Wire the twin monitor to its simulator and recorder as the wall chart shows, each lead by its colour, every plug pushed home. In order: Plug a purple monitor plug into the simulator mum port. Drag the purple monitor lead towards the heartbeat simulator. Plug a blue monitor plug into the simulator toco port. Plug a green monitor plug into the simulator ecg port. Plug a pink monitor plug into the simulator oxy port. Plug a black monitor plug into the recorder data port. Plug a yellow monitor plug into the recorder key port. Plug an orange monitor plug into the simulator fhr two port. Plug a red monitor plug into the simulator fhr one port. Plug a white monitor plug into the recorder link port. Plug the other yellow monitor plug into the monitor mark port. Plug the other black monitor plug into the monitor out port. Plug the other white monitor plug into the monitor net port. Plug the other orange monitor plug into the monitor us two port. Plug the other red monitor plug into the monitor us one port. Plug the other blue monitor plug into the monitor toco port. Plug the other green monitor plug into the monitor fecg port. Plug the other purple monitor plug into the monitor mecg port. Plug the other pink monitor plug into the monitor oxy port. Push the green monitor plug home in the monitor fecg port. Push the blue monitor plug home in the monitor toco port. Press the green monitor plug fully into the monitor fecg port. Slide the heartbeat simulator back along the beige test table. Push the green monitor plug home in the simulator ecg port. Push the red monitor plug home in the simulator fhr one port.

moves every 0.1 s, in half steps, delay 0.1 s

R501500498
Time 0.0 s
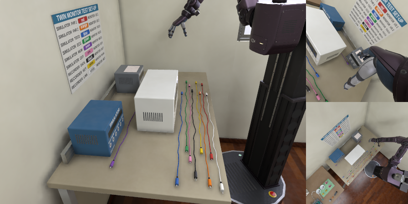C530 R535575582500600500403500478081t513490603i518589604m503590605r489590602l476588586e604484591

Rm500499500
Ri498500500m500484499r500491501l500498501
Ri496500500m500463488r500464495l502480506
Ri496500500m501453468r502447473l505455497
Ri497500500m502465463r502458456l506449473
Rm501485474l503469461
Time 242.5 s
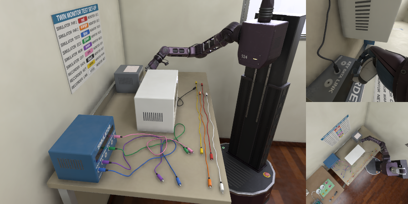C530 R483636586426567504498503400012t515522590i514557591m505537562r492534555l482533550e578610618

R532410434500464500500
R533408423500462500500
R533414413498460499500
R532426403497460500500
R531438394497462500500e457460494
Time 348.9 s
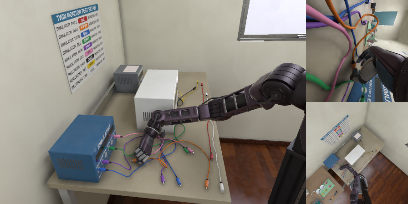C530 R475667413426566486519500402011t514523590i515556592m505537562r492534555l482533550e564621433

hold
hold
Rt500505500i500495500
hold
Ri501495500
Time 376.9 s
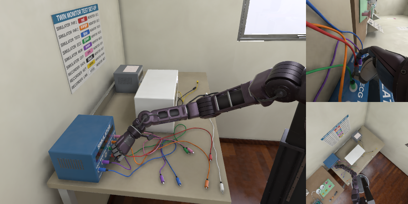C530 R453657410426567507486495401002t513528590i520547592m506538552r491537547l482536543e552615433

R509498491
R524496480502498501500
R542494466
R556494452504500501500
R571492438504500501500e548502532
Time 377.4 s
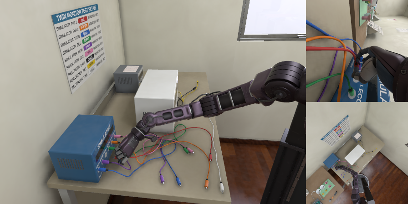C530 R460657404426567508486497401002t513528590i520547592m506538552r491537547l482536543e558615438

R581492427503500502500e555516519
R580494429503500502500t503511495i497489493m500500501
R570502437503500502500t504513495i498487492
R550514454t503512495i498488492
R526530474t503509496i499489493
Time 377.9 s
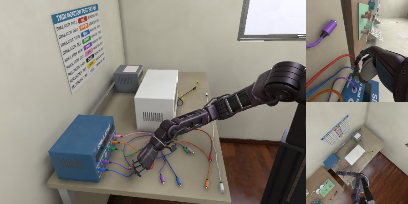C530 R478657389425565510486499401003t513528590i516548593m506538553r491537547l482536543e571623438

R510540490t503510495
R502540497e498502496
R501536498e494500498
R501534498e494500498
R501526498
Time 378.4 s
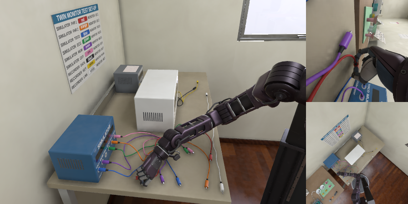C530 R479667387425565510486499401001t513528590i521546592m506538553r491537547l482536543e572625436

hold
R500512500504500498500t504512495i497489493
Rt504515493i497488491
Rt504517492i499485490
Rt504519490i502483488
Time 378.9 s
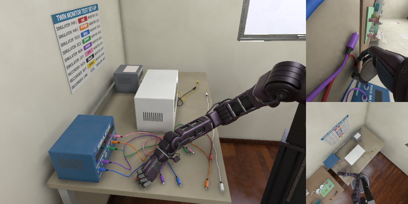C530 R479668388425565511486500401003t513528590i516547592m506538553r491537547l482536543e572625435

Rt504515492i502486490
R501502498500500500500t501505498i501495497
Rt500499500i501501500
Rt499497500i500503500
Rt500495500i500505500
